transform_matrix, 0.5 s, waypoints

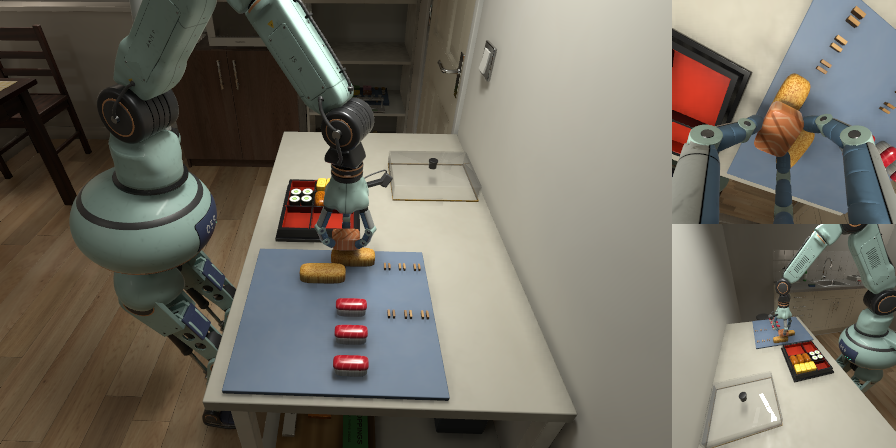R 424 -168 83, 0 0 -100, -2 -100 0, 49, tips 0 -34 146, 27 15 146, -28 15 146. Base. Camera 424 -834 641, -2 79 -62, 100 3 0
matrix: 1.000 -0.023 -0.002 0.424 -0.023 -1.000 -0.003 -0.168 -0.002 0.003 -1.000 0.083; gripper: 0.049; thumb: 0.000 -0.034 0.146; index: 0.027 0.015 0.146; middle: -0.028 0.015 0.146
base: 0.000 0.000 0.000

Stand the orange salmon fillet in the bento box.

matrix: 0.999 -0.033 -0.006 0.372 -0.033 -0.999 0.000 -0.053 -0.006 0.000 -1.000 0.084; gripper: 0.034; thumb: 0.000 -0.026 0.144; index: 0.022 0.010 0.144; middle: -0.022 0.010 0.144
